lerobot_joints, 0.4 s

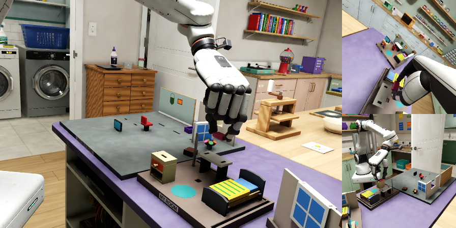R joints -33 18 90 -65 89 73, 612 202 162, -1 0 -100, 56 -83 0, 19, tips 21 37 177, 21 91 178, 9 63 92, -14 60 82, -31 58 74. Torso joints 403. Base. Camera 473 -488 378, 2 97 -26, 100 1 10
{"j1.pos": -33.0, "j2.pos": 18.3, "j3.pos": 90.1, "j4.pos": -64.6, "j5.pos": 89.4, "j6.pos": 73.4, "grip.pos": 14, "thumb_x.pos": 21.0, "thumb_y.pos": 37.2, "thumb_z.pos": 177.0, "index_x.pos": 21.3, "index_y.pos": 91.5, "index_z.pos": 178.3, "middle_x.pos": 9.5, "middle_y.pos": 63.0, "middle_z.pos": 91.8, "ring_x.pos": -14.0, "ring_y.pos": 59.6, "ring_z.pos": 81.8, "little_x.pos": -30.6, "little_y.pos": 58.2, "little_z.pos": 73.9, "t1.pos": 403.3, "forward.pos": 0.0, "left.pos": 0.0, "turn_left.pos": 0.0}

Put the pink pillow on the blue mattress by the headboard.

{"j1.pos": -25.1, "j2.pos": 21.0, "j3.pos": 91.0, "j4.pos": -61.8, "j5.pos": 76.2, "j6.pos": 72.0, "grip.pos": 2, "thumb_x.pos": 22.1, "thumb_y.pos": 44.1, "thumb_z.pos": 175.1, "index_x.pos": 22.5, "index_y.pos": 84.3, "index_z.pos": 176.3, "middle_x.pos": 9.4, "middle_y.pos": 63.0, "middle_z.pos": 91.7, "ring_x.pos": -14.4, "ring_y.pos": 59.1, "ring_z.pos": 82.0, "little_x.pos": -29.9, "little_y.pos": 57.8, "little_z.pos": 74.7, "t1.pos": 403.3, "forward.pos": 0.0, "left.pos": 0.1, "turn_left.pos": 0.0}
